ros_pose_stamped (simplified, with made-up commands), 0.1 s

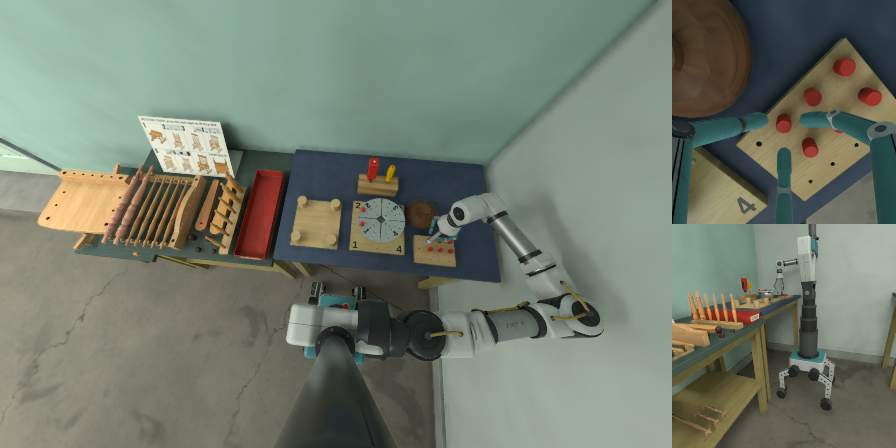R 410 -394 896, 0 0 -100, -97 -26 0, 37, tips 0 -25 200, 22 13 200, -21 13 199. Base. Camera 63 -5 1850, 36 4 -93, 11 -99 -1
pose: {position: {x: 0.4095, y: -0.3941, z: 0.8963}, orientation: {x: 0.793, y: -0.609, z: -0.002, w: 0.001}}
gripper: {position: 0.0373}
thumb: {thumb_x: 0.0000, thumb_y: -0.0252, thumb_z: 0.1999}
index: {index_x: 0.0218, index_y: 0.0125, index_z: 0.1998}
middle: {middle_x: -0.0213, middle_y: 0.0126, middle_z: 0.1993}
base: {forward: 0.0000, left: 0.0000, turn_left: 0.000}

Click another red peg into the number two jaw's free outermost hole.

pose: {position: {x: 0.4094, y: -0.3940, z: 0.8928}, orientation: {x: 0.793, y: -0.609, z: -0.001, w: 0.001}}
gripper: {position: 0.0351}
thumb: {thumb_x: 0.0000, thumb_y: -0.0222, thumb_z: 0.1999}
index: {index_x: 0.0193, index_y: 0.0110, index_z: 0.1998}
middle: {middle_x: -0.0194, middle_y: 0.0117, middle_z: 0.1993}
base: {forward: 0.0001, left: 0.0000, turn_left: 0.000}
